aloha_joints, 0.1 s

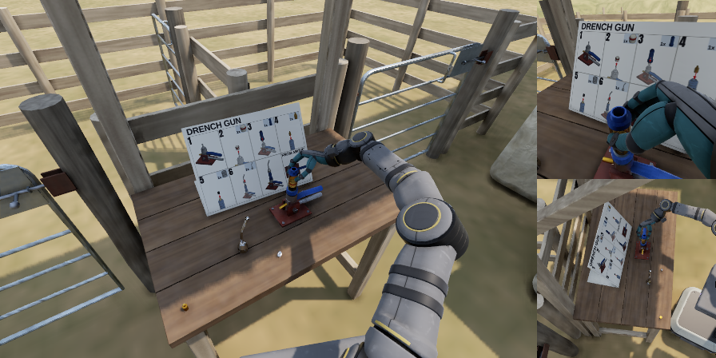R joints 48 65 57 60 7 61 -27, 602 -19 173, -25 68 -69, 94 34 0, 25, tips 13 19 104, 18 56 105, 3 57 105. Torso joints 592. Base. Camera 22 146 710, 72 -11 -68, -15 -99 0
[0.839, 1.143, 0.988, 1.048, 0.125, 1.069, -0.467, 0.31, 0.013, 0.019, 0.104, 0.018, 0.056, 0.105, 0.003, 0.057, 0.105, 0.592, 0.000, 0.000, 0.000]

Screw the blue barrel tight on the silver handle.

[0.968, 1.025, 1.007, 1.327, 0.188, 0.790, -0.398, 0.09, 0.015, 0.044, 0.096, 0.017, 0.042, 0.100, 0.003, 0.049, 0.102, 0.592, 0.000, 0.000, 0.000]
